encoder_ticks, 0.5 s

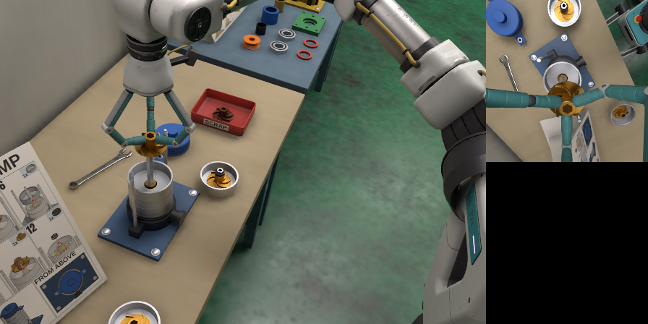R joints 119 34 -98 103 109 -90 -47, 594 -103 992, -1 1 -100, -42 91 1, 17, tips 0 -13 165, 13 7 166, -14 8 166. Torso joints 264. Base. Camera 328 430 1573, 12 -69 -71, -95 -29 12
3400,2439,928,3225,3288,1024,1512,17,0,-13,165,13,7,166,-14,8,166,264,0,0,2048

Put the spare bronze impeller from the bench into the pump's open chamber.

3392,2442,924,3218,3272,1025,1487,2,0,-7,162,1,2,159,-1,1,158,264,0,0,2048
